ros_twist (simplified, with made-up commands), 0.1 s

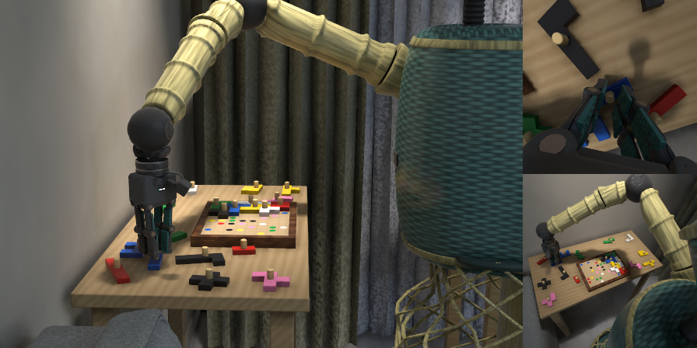R 694 213 42, 0 0 -100, 65 76 0, 20. Camera 407 1596 502, 5 -97 -22, -100 -5 0

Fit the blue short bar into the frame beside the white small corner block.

twist: {linear: {x: 0.001, y: 0.001, z: -0.021}, angular: {x: 0.00, y: 0.00, z: 0.00}}
gripper: {position: 0.019}
